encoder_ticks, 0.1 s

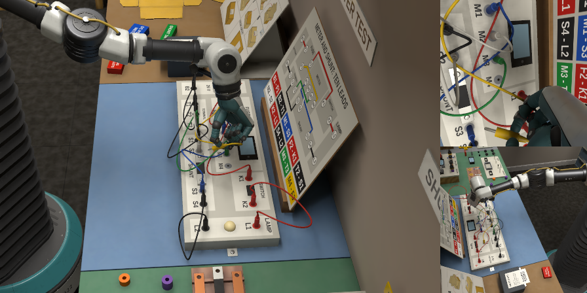R joints 8 73 38 53 -76 -32, 112 -832 138, -73 -8 -68, 65 -38 -65, 1, tips 17 35 106, 19 56 108, 7 45 63, -10 43 56, -22 42 51. Torso joints 462. Base. Camera -784 -1314 1131, 63 34 -69, 50 -86 3
2135,2876,2481,2648,1186,1689,1,17,35,106,19,56,108,7,45,63,-10,43,56,-22,42,51,462,0,0,2048

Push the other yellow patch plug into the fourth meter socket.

2085,2874,2510,2628,1238,1840,0,19,44,102,21,47,103,7,45,63,-11,43,56,-22,42,51,462,0,0,2048
